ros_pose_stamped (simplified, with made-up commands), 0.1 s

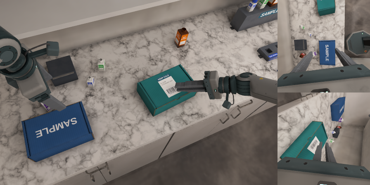R 524 -589 147, 67 54 -51, 40 31 86, 14. L 654 -139 338, 12 -18 -98, -99 8 -14, 100. Base. Camera 267 -146 872, 39 -33 -86, -58 -82 5
right_pose: {position: {x: 0.5240, y: -0.5892, z: 0.1471}, orientation: {x: 0.377, y: 0.781, z: 0.448, w: 0.215}}
right_gripper: {position: 0.0141}
left_pose: {position: {x: 0.6545, y: -0.1390, z: 0.3380}, orientation: {x: 0.671, y: -0.733, z: 0.110, w: 0.016}}
left_gripper: {position: 0.0997}
base: {forward: 0.0000, left: 0.0000, turn_left: 0.000}

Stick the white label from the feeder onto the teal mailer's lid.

right_pose: {position: {x: 0.5207, y: -0.5883, z: 0.1563}, orientation: {x: 0.377, y: 0.781, z: 0.450, w: 0.214}}
left_pose: {position: {x: 0.6548, y: -0.1393, z: 0.3376}, orientation: {x: 0.671, y: -0.733, z: 0.109, w: 0.016}}
base: {forward: 0.0000, left: -0.0001, turn_left: 0.000}
